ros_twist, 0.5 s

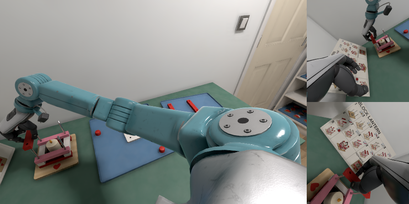R 673 -135 142, 13 -8 -99, 54 84 0, 7, tips 15 31 124, 15 62 125, 7 44 63. L 483 69 225, 0 0 -100, -99 16 0, 50, tips 15 -14 124, 21 -79 125, 4 -79 125. Base. Head -59 37. Camera 119 -74 560, 41 -68 -60, -86 -52 0

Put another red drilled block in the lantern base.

right_twist: {linear: {x: 0.000, y: 0.000, z: -0.083}, angular: {x: 0.00, y: 0.00, z: 0.00}}
right_gripper: {position: 0.000}
right_thumb: {thumb_x: 0.000, thumb_y: 0.000, thumb_z: 0.000}
right_index: {index_x: 0.000, index_y: 0.000, index_z: 0.000}
right_middle: {middle_x: 0.000, middle_y: 0.000, middle_z: 0.000}
left_twist: {linear: {x: 0.000, y: 0.000, z: 0.000}, angular: {x: 0.00, y: 0.00, z: 0.00}}
left_gripper: {position: 0.050}
left_thumb: {thumb_x: 0.000, thumb_y: 0.000, thumb_z: 0.000}
left_index: {index_x: 0.000, index_y: 0.000, index_z: 0.000}
left_middle: {middle_x: 0.000, middle_y: 0.000, middle_z: 0.000}
cmd_vel: {linear: {x: 0.000, y: 0.000}, angular: {z: 0.000}}
head: {pan: 0.00, tilt: 0.00}
